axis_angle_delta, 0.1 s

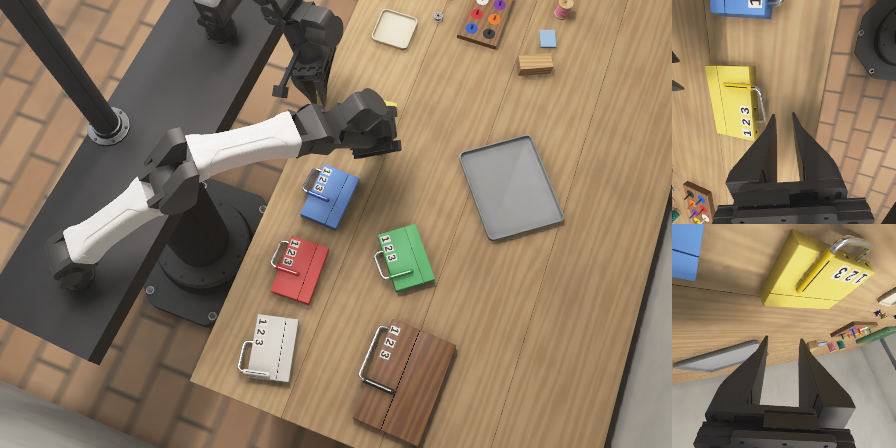R 474 192 78, 41 56 -72, -50 80 34, 34. L 332 221 72, 35 -11 -93, -92 -22 -33, 18. Camera 698 -394 1372, -16 28 -95, 91 42 -3

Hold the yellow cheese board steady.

right position: 0.0 -0.1 -1.3; rotation: -0.42 0.88 -0.23 0.5; gripper: 3.4
left position: 1.6 0.1 -0.7; rotation: 0.32 0.54 -0.77 0.6
